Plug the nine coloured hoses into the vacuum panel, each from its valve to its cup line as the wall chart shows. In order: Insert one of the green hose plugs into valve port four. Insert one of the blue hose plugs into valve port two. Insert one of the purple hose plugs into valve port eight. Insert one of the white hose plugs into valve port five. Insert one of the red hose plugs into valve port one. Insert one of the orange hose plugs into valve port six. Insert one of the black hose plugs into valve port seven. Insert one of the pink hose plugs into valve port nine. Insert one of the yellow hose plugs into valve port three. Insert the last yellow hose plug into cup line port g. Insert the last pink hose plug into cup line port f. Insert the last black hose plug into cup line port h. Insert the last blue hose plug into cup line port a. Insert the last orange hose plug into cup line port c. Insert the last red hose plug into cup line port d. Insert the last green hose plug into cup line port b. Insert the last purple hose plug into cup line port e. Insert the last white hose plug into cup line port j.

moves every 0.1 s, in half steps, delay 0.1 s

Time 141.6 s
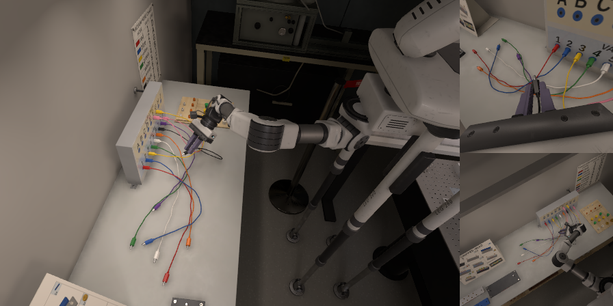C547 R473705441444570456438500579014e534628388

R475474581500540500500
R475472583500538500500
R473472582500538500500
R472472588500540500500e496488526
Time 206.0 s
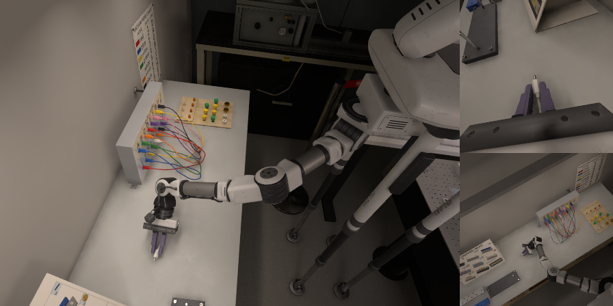C547 R454734345488571430401500517014e543659367

R545432533500504500500
R566452551500508500500
R579474561501512498500
R583488566499516497500
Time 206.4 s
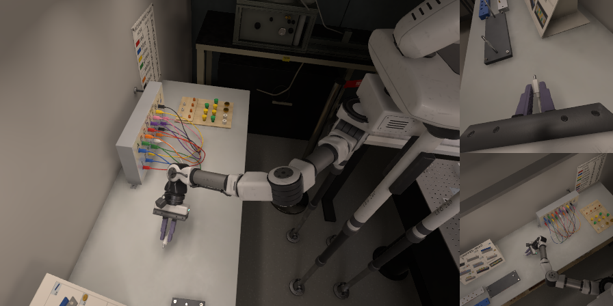C547 R464722353484571431402499522014e549648359

R583490571499516497500
R578490578501518498500
R572488582501520498500
R566488586501520498500e508476497
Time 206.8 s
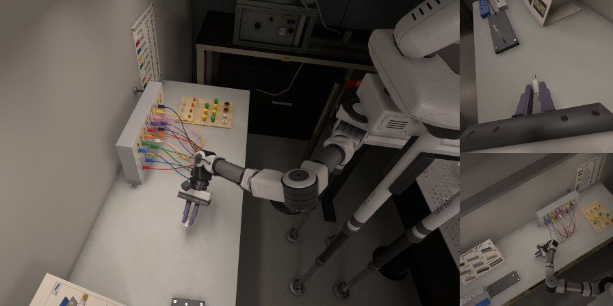C547 R483719370474570434407500536014e558641352

R562488590500522500500e501476503
R559488593500524500500
R558488595501524498500
R553486597501524498500
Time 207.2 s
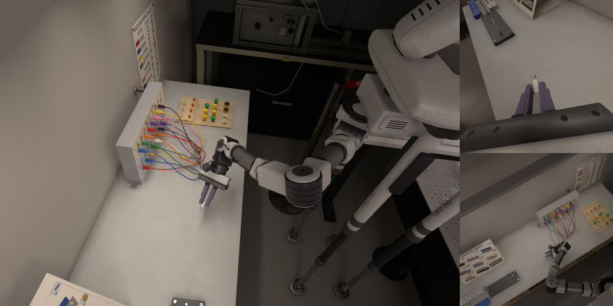C547 R494716387464570438413500549014e558637352

R550488600500526500500
R547488601500526500500
R547486601500526500500
R542484604500528500500e454478559
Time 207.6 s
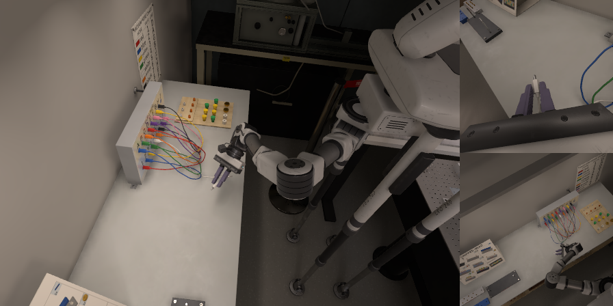C547 R505713407454570446424500565014e553637357

R537482606500528500500e450462570
R531482608501528498500e450472579
R527480608501528498500
R518478609500528500500
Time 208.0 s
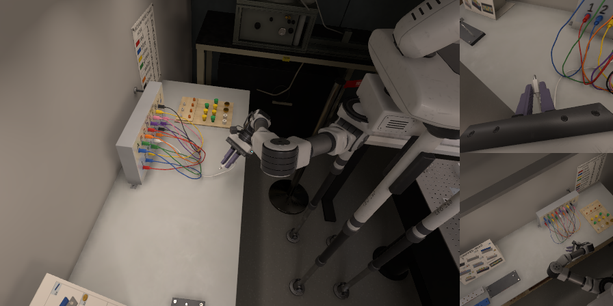C547 R512710429444570456438500579014e543632370

R511478610500528500500
R501476613500528500500
R495474612500528500500
R487474611500528500500
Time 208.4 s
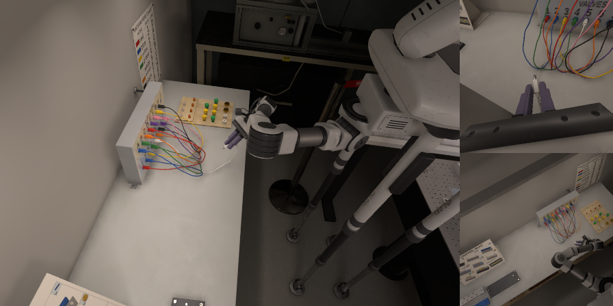C547 R514705452436570468455500589014e534632386

R479472610500528500500
R467472606500528500500
R457470604502528501500
R447472597502526501500
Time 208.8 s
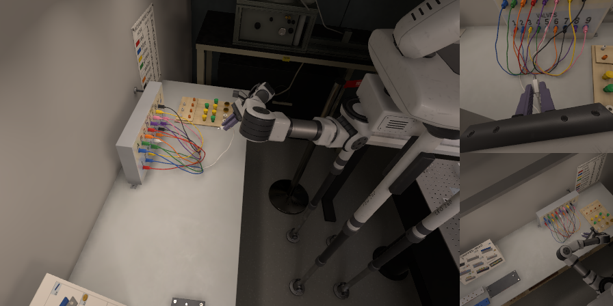C547 R508698478431570482476501597014e530630404

R437472591502526501500
R426474580500524500500e495506528
R415476569500522500500
R407480559502522501500
